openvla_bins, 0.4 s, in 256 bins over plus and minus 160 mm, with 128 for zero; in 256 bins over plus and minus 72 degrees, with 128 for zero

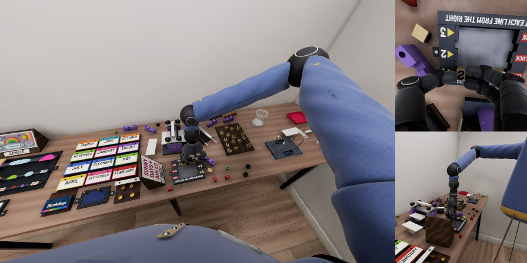R -24 180 813, 1 67 74, -98 17 -13, 12, tips 0 -18 158, 15 16 160, -15 16 159. Base. Camera 759, 0 -67 -74

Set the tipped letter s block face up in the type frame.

128 128 128 128 128 128 27 128 123 130 128 132 129 128 131 129 128 128 128
